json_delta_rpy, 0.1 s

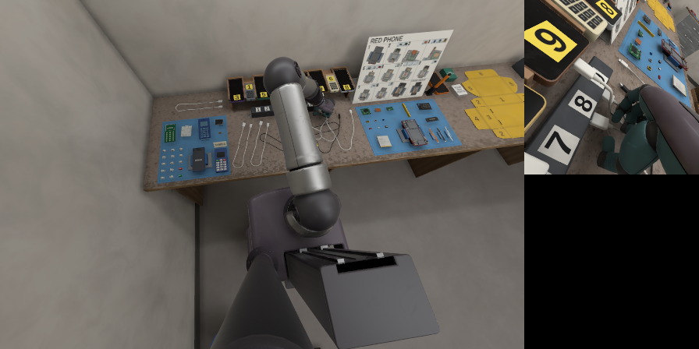R 601 -258 15, 0 -3 -100, 0 -100 3, 10, tips 18 29 107, 17 66 108, 6 43 74, -10 40 66, -22 39 60. Base. Camera -1 146 793, 36 -5 -93, -13 -99 0

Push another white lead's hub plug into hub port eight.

{"arm": {"position": {"x": -0.6, "y": 0.2, "z": 0.4}}}
